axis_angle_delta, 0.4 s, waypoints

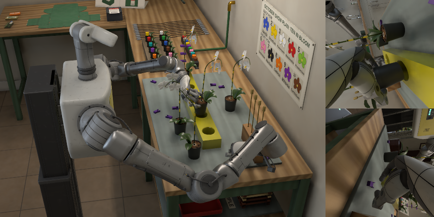R 637 -48 42, 14 69 -71, -98 21 0, 15, tips 16 29 122, 18 72 123, 7 47 81, -11 43 72. L 551 255 127, 77 -44 -47, 50 87 0, 34, tips 14 -16 126, 16 -84 126, 7 -48 68, -11 -47 60. Base. Camera 125 -1339 1163, 12 83 -54, 99 -16 -2

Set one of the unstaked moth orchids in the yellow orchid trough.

right position: 0.0 0.0 0.0; thumb: 0.0 0.0 0.0; index: -0.1 0.0 0.0; middle: 0.0 0.0 0.0; ring: 0.0 0.0 0.0
left position: 0.0 0.1 -2.7; rotation: -0.34 -0.94 0.00 3.0; gripper: 1.9; thumb: -0.1 -1.1 -0.2; index: 0.1 1.1 -0.2; middle: 0.0 0.1 0.0; ring: 0.0 0.1 0.0
